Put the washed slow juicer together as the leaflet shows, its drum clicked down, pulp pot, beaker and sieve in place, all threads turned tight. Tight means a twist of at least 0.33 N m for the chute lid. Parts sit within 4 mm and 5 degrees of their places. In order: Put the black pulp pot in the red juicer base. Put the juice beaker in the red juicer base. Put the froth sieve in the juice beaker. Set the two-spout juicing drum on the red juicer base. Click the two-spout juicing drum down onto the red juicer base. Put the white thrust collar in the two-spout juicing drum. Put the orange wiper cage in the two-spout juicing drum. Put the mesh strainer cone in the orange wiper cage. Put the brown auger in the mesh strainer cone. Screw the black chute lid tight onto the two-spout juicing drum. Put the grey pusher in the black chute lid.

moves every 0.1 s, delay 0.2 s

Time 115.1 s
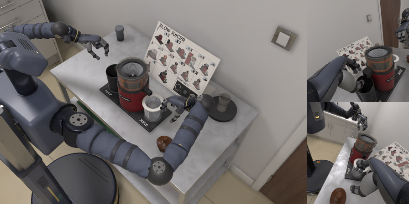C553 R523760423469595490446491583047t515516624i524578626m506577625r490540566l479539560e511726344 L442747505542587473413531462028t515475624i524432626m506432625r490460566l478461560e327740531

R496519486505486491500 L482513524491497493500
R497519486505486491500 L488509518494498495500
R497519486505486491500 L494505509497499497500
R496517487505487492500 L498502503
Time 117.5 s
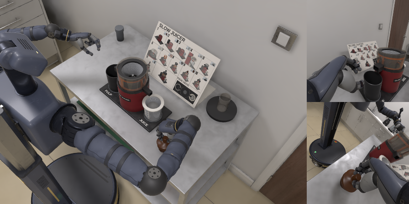C553 R521790411500600500414500551016t515530625i524560626m506562626r490540566l479539560e506725336 L431755520557572460421535450028t515475624i524432626m506432625r490460566l478461560e305740520

Rt502522492i498489496m500490495l501500497
Ri498488496r500500497l501500497
Rm500489495r500500497
Rl500500498
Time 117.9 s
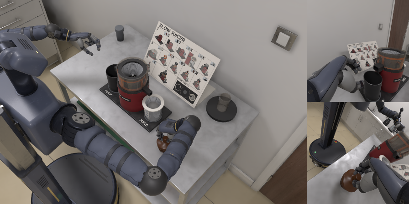C553 R521791411500600500414500552014t516532624i524560625m506562625r490540563l479539557e506725336 L431755520557572460421535450028t515475624i524432626m506432625r490460566l478461560e305740520

Ri498489496r500500497l500500498
hold
R500499501m499490496r500501497l500501498
hold
hold
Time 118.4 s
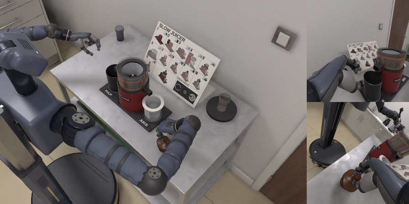C553 R521791411500600500414500552013t516532624i524559625m507561625r491540560l479539554e506725336 L431755520557572460421535450028t515475624i524432626m506432625r490460566l478461560e305740520

Rr499501499l500501498
R499493500
R499482500
R499470504500502500500m500489495r500501499l500501499
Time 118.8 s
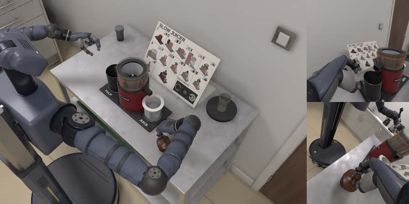C553 R521790411500600500414500552013t516532624i525559625m506561625r490541557l479541552e506725336 L431755520557572460421535450028t515475624i524432626m506432625r490460566l478461560e305740520

R498459511500504500500
R497454519500507500500
R496453526500509500500
R496454530500511500500
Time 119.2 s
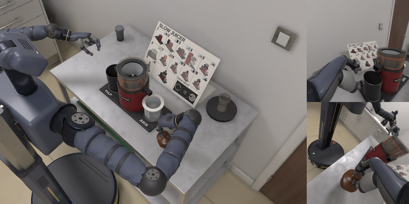C553 R520779414500600500416500554013t516532624i525559625m506562625r490542556l478542551e506724336 L431755520557572460421535450028t515475624i524432626m506432625r490460566l478461560e305740520

R495454531500512500500
R495454531500512500500
R495454531500511500500e514498526 Le500500500
R495454531500511500500e514496528
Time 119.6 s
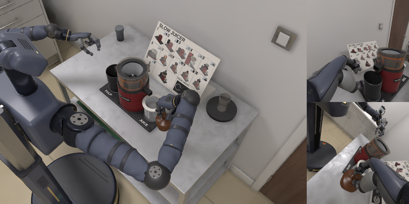C553 R519759426500600500425500567013t516532624i525559625m506562625r490542556l478542550e510725342 L431755520557572460421535450028t515475624i524432626m506432625r490460566l478461560e305740520

R495454531500512500500e513493531 Le501495501
R494455532500512500500
R491456533500512500500
R486461535501513500500
